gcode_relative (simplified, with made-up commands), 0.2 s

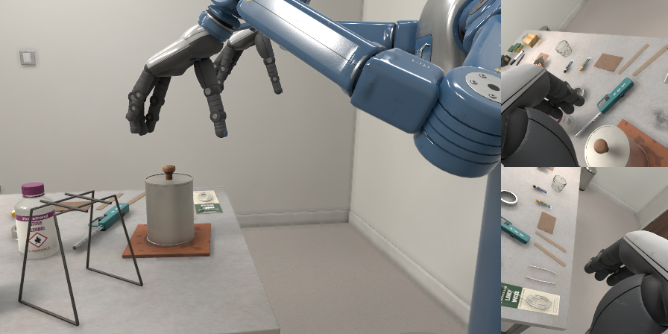R 640 110 310, 0 0 -100, 100 0 0, 136, tips 21 -15 175, 30 148 177, 6 149 178, -18 150 173, -40 147 146. L 717 436 241, 0 0 -100, -98 18 0, 136, tips 21 16 175, 30 -149 177, 5 -149 178, -18 -150 173, -39 -145 147. Camera 456 1244 346, 15 -96 -22, -99 -15 1

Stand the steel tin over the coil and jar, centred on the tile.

T1 G91 G1 X-0.5 Y-0.1 Z0.2
T2 G91 G1 X-6.8 Y-1.9 Z4.9
